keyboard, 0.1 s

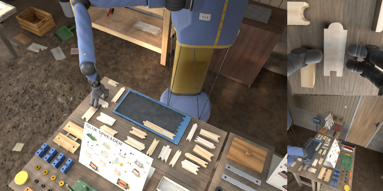R -308 1303 880, 1 100 1, -52 1 -85, 41, tips 0 -33 159, 15 31 160, -15 31 160. Base. Camera 1326, -1 81 58, 100 1 0

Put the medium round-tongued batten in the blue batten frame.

> x1
